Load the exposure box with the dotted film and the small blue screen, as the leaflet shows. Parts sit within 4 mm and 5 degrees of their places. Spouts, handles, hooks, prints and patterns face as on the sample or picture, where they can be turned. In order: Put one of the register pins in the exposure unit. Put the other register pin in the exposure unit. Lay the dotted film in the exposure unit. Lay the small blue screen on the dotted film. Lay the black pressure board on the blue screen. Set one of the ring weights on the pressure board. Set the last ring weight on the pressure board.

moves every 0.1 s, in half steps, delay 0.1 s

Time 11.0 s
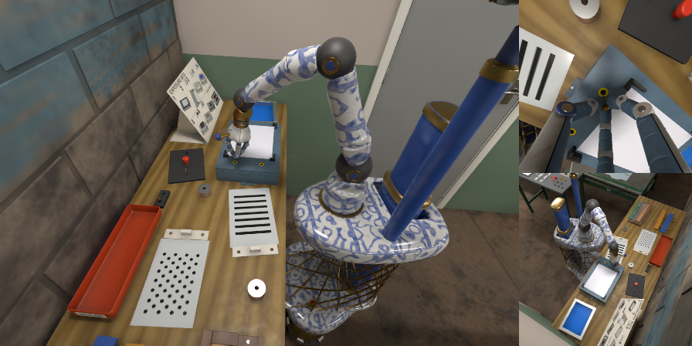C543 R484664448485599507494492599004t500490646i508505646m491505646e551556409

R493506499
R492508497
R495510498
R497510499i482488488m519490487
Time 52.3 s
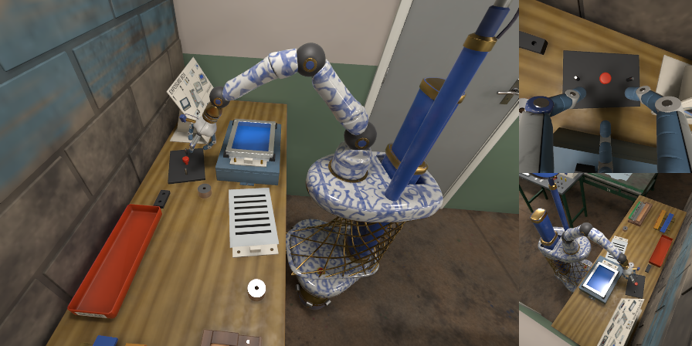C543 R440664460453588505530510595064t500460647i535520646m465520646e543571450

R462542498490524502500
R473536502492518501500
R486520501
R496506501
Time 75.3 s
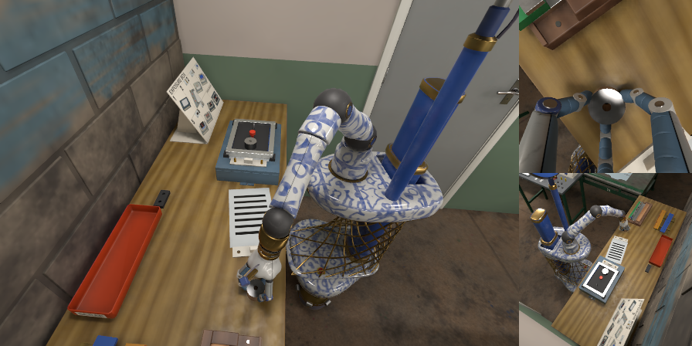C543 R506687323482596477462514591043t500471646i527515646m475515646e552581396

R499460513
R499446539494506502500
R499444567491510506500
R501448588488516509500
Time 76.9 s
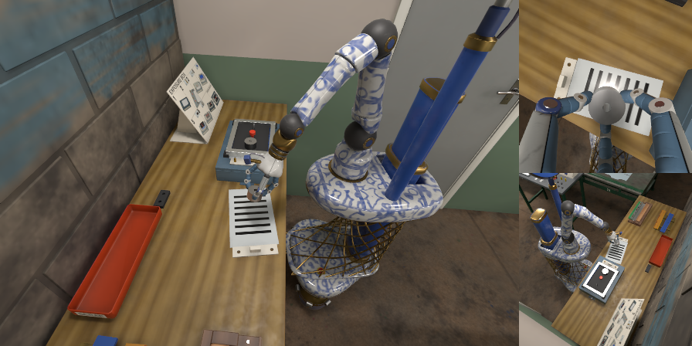C543 R504658395460589480513527595043t500472646i527516646m474515646e584551435

R497476607501530497500
R498476608502530499500
R496476609502530499500
R496478607502530499500
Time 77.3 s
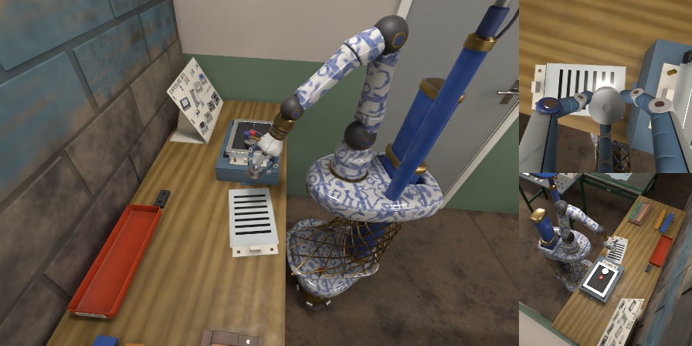C543 R503654418457590489533527590043t500472646i527516646m474515646e593549440

R496480607502530499500
R494480610504530500500i471481483m530485484
R495480612504530500500
R494482610504528500500
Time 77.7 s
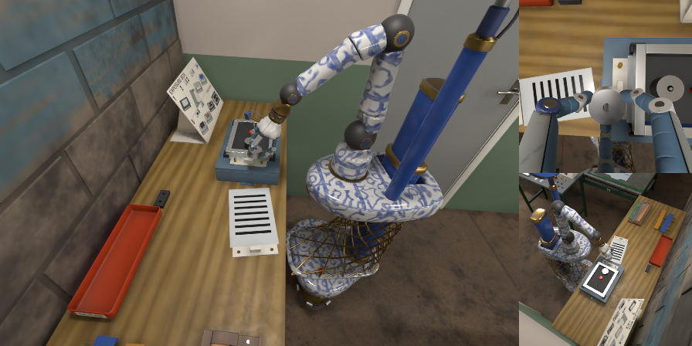C543 R503651439456590497550527583043t500472646i527516646m474515646e598549443

R496484609504528499500
R494486610504528499500
R493486611504528499500
R494490610503526492500
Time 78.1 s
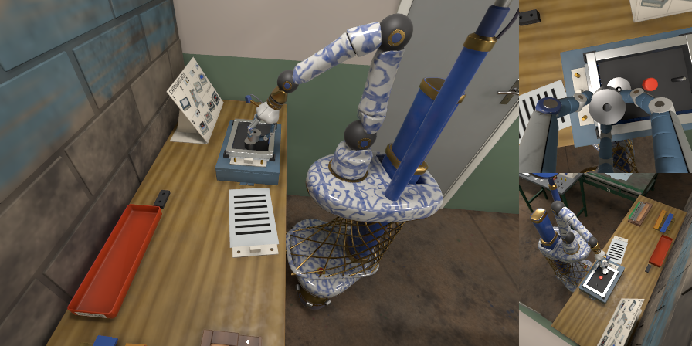C543 R502647465457590509567525570043t500472646i527516646m475516646e598549444

R495492612501526487500
R493496611499524486500
R492502604497520486500
R494510593497518486500
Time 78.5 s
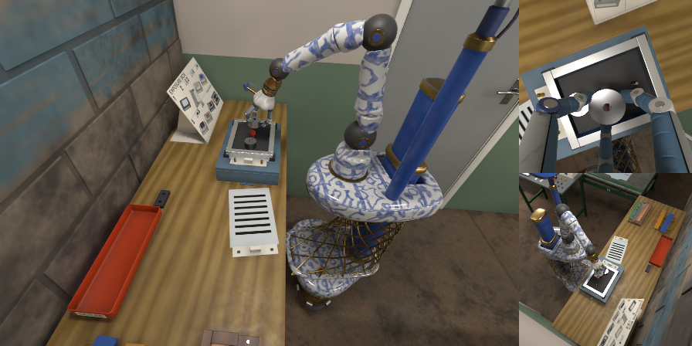C543 R501647488467593515580519556043t500472646i527516646m475516646e588550446

R496516577497514488500e445516529
R497524553498508494500
R500528532500504500500
R501518514
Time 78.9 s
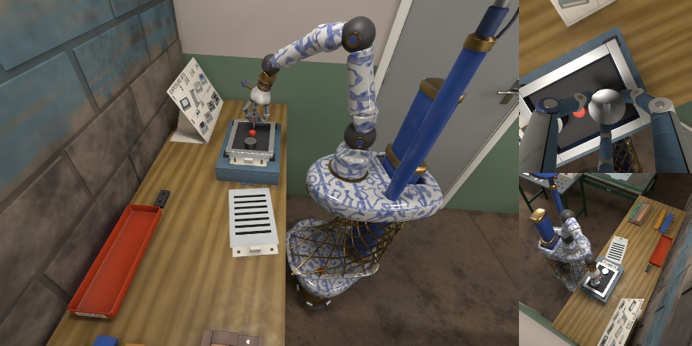C543 R501651502475596515586515549043t500472646i527516646m475516646e576553452

hold
hold
hold
R499498498
R499502498499500498500
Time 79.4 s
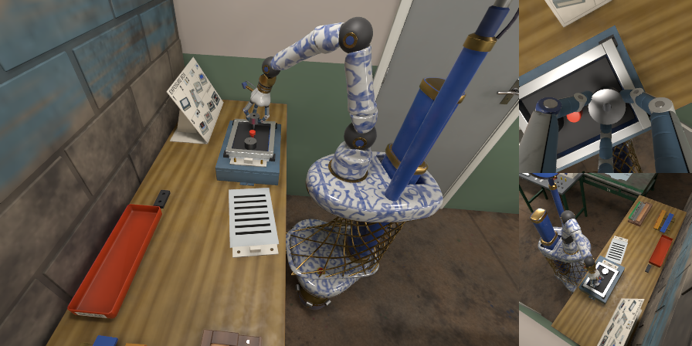C543 R501654504475596515586515549043t500472646i527516646m475516646e575554453

R501506497499500496500
R501508497497500497500
R501508497
R499508498499500498500
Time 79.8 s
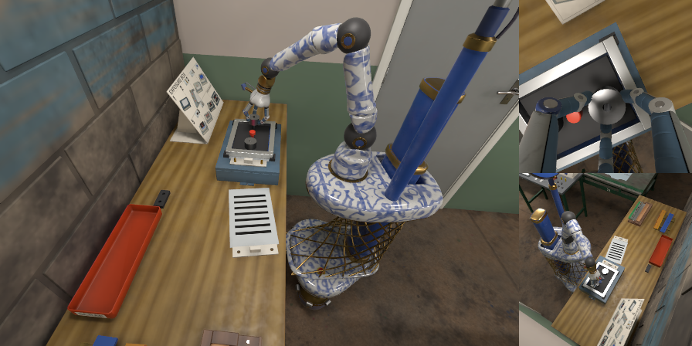C543 R501655503477596514586514549043t500472646i527516646m475516646e573554453

R500508500
R500508500
R502508499
R502508499
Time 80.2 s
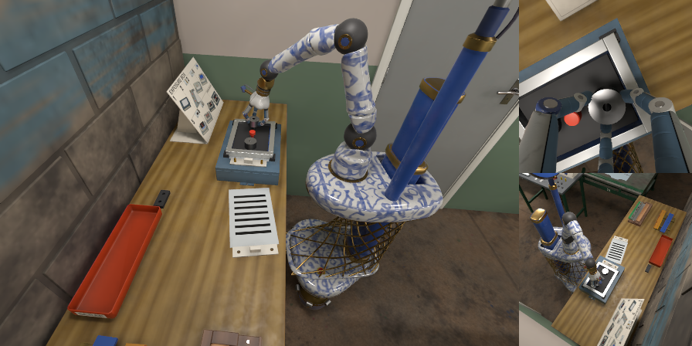C543 R501658503477596514586513548043t500472646i527516646m475516646e572555454

R502508499
R500508500
R500508500
R500510500
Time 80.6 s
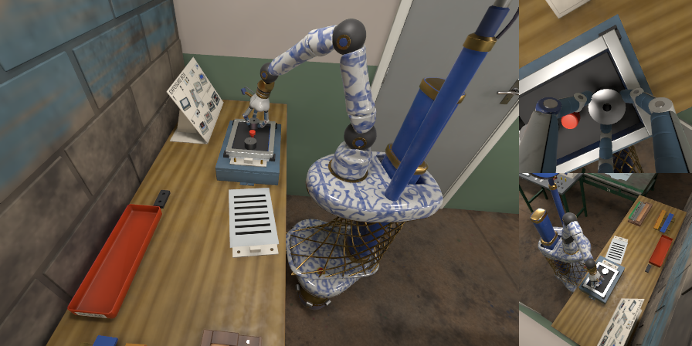C543 R501660503477596514586513548043t500472646i527516646m475516646e571555454

R502508499
R502508499
R502508499
R500508500
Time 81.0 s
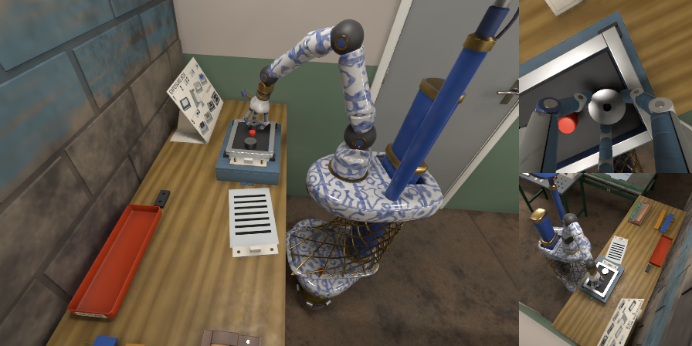C543 R501663503477596514586513548043t500472646i527516646m475516646e569556455

hold
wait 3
Rt501521491i471483484m528485485
R499502498t500510496i485491494m514492494
Rt500499500i500500501m500500501
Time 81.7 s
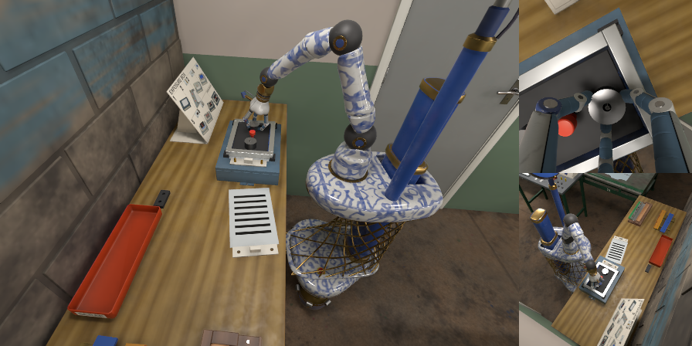C543 R501664503477596514586513548043t500472646i527516646m475516646e569556455

Ri501500500m499501500
Rt500499500i501501500m499501500
Rt500499500i501501500m499501500
R500496500t500497500i502501500m497502500
R502476499t500490500i507504500m491505500
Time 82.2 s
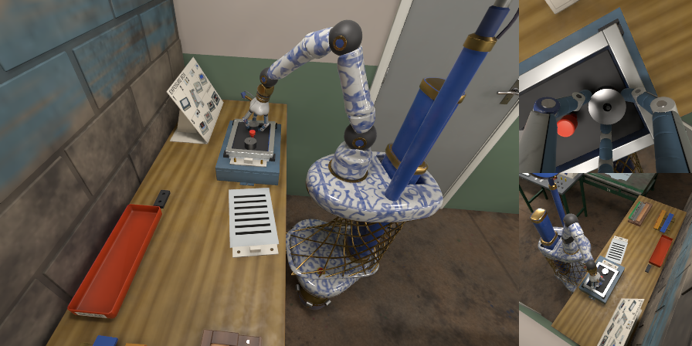C543 R501664503477596514586513549049t500469646i530517647m473517647e568556455

R506452498501500502500t500485500i512507499m487507500
R516432491505496507500t500482500i515509500m485508500
R528422484512490513500t500484500i514508500m485508500
R539428478517486517500t500489500i509505500m490505500
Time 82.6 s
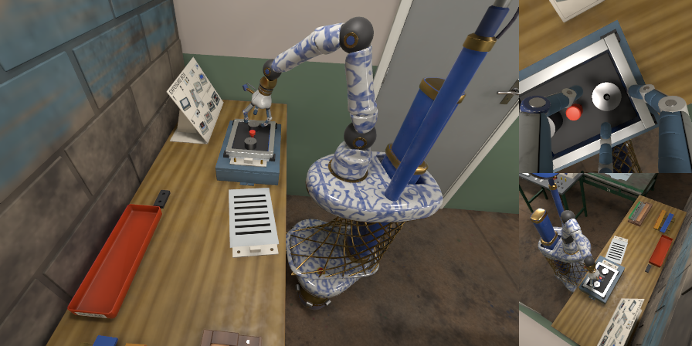C543 R503653502474595516585515551080t500452646i542524647m459524647e575554452

R542438475518484519500
R536452477514488514500
R526464483512492508500
R512480493506496504500
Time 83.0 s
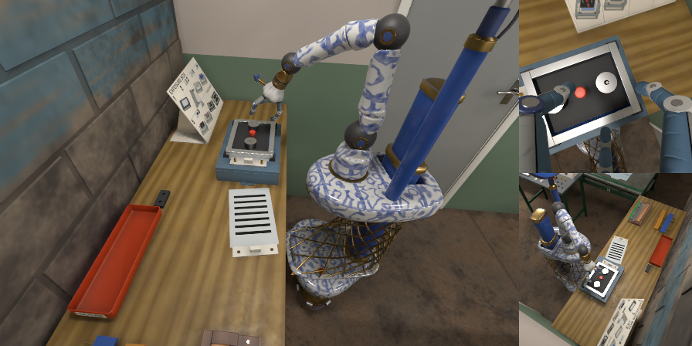C543 R510641497461589524578518560095t500444646i548528647m452528647e597549446

hold
R500500500
hold
hold
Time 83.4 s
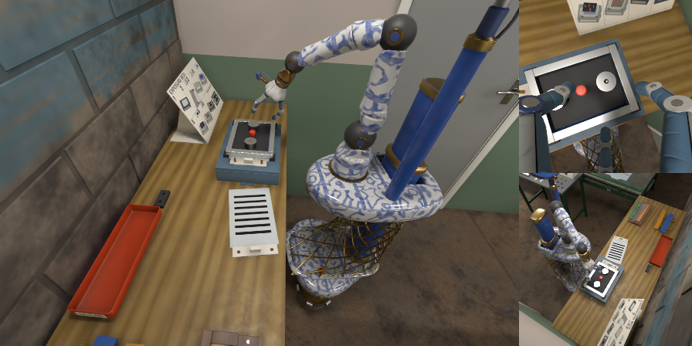C543 R511639497459588525577518562095t500444646i549528647m452528647e601549445

hold
hold
hold
hold
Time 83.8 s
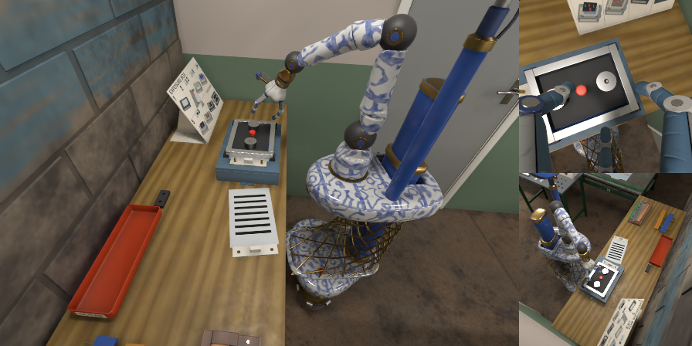C543 R511639497460588525577518562095t500444646i549528647m452528647e601549445

hold
hold
hold
hold
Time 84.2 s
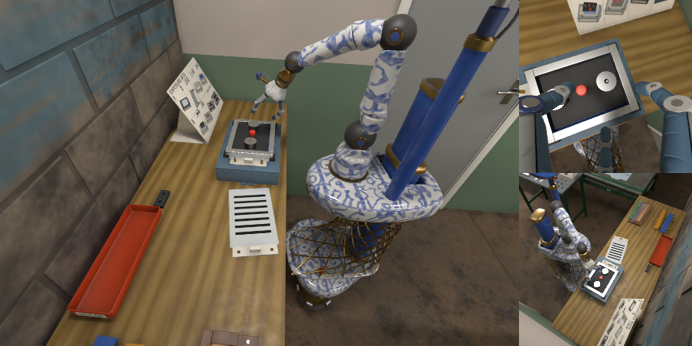C543 R511639497460588525577518562095t500444646i549528647m452528647e601549445

done
